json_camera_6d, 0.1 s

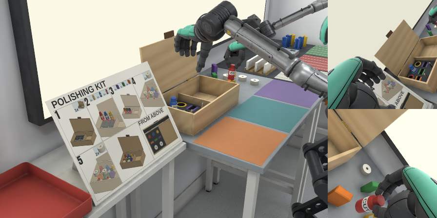R 312 -200 1668, -9 79 61, -93 -29 24, 15, tips 16 30 124, 24 60 125, 7 59 125, -9 41 57, -22 41 51. L 85 -135 1003, -11 70 71, 26 71 -66, 51, tips 15 -14 125, 21 -80 125, 4 -80 125, -12 -81 122, -28 -83 110. Base. Camera 1439, 0 -91 -42
{"right": {"position": [0.312, -0.200, 1.668], "rotation": [-0.368, 0.544, -0.754, -0.925, -0.293, 0.241], "gripper": 0.015, "thumb": [0.016, 0.030, 0.124], "index": [0.024, 0.060, 0.125], "middle": [0.007, 0.059, 0.125], "ring": [-0.009, 0.041, 0.057], "little": [-0.022, 0.041, 0.051]}, "left": {"position": [0.085, -0.135, 1.003], "rotation": [0.960, -0.111, 0.256, 0.257, 0.707, -0.659], "gripper": 0.051, "thumb": [0.015, -0.014, 0.125], "index": [0.021, -0.080, 0.125], "middle": [0.004, -0.080, 0.125], "ring": [-0.012, -0.081, 0.122], "little": [-0.028, -0.083, 0.110]}, "base": [0.000, 0.000, 0.000]}

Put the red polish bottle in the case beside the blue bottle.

{"right": {"position": [0.296, -0.225, 1.636], "rotation": [-0.368, 0.544, -0.754, -0.925, -0.292, 0.241], "gripper": 0.000, "thumb": [0.016, 0.041, 0.121], "index": [0.023, 0.056, 0.124], "middle": [0.006, 0.053, 0.123], "ring": [-0.010, 0.042, 0.056], "little": [-0.021, 0.042, 0.051]}, "left": {"position": [0.085, -0.135, 1.003], "rotation": [0.960, -0.111, 0.255, 0.257, 0.707, -0.659], "gripper": 0.052, "thumb": [0.015, -0.014, 0.125], "index": [0.021, -0.080, 0.125], "middle": [0.004, -0.080, 0.125], "ring": [-0.012, -0.081, 0.122], "little": [-0.028, -0.083, 0.110]}, "base": [0.000, 0.000, 0.000]}
